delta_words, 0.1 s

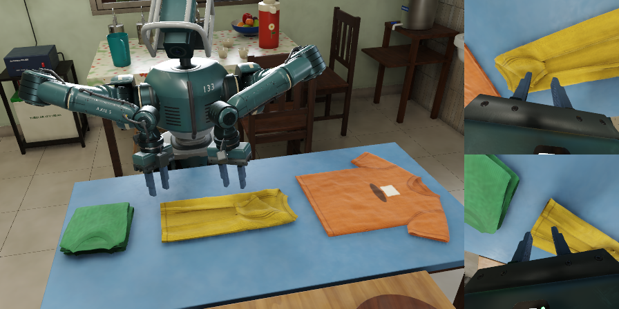R -234 675 941, 5 99 -16, 61 9 79, 39. L -17 654 928, 11 99 -4, -92 11 36, 39. Base. Camera 1578, -2 52 86, 100 4 0

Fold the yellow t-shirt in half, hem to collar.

R left 4 up 1 away 9 cw 8 tipright 2 L left 16 near 14 tipaway 1 ccw 5 tipleft 1 open 1 B500500500
